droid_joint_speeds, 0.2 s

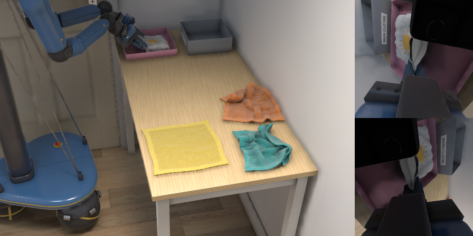R joints -40 10 86 -33 -62 -37, 563 49 45, 73 -2 -68, 68 -10 73, 8. L joints -3 -2 101 11 -53 -100, 579 158 45, 71 -19 -68, -68 9 -73, 9. Torso joints 667. Base. Camera 36 -1878 1093, 27 75 -60, 94 -34 0

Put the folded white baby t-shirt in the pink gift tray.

[-0.05, -0.07, 0.13, -0.13, 0.01, 0.06, 0.92, 0.00, -0.09, 0.14, 0.02, 0.08, -0.02, 0.92, 0.000, 0.000, 0.000, 0.00]
